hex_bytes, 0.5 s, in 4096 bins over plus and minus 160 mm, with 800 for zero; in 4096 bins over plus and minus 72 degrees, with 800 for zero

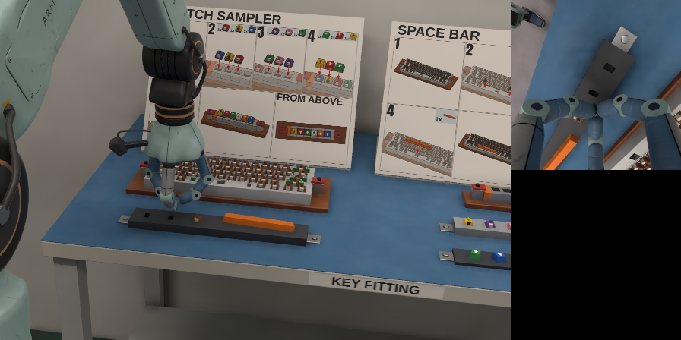R -110 550 987, 0 100 0, 15 0 99, 5, tips 0 -11 132, 10 5 133, -9 5 132. Base. Camera 1387, 2 44 90, 100 -4 0

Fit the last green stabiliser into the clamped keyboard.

52AAD97238038027F2FFF800800800800800800800800800800800800
